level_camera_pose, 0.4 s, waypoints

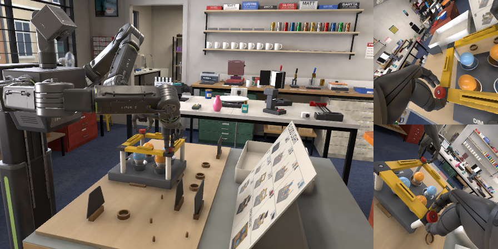R -53 314 884, 0 100 1, 13 -1 99, 33, tips 12 16 104, 20 62 105, 5 62 105, -8 33 55, -18 33 50. L -171 314 1092, 0 100 0, -89 0 -45, 33, tips 13 -17 104, 20 -62 105, 5 -62 105, -8 -34 55, -18 -33 50. Base. Camera 476, 1 26 97, 100 -3 0
R487579471500600501513499599033t500500500i500500500m500500500r500500500l500500500 L457579523500600500411500455033t500500500i500500500m500500500r500500500l500500500 B500500500

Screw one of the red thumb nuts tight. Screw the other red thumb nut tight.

R487579471500600500514500599025t500505500i500496500m501495500l499501500 L457579523500600500411500455025t500495500i500505500m500505500 B500500499
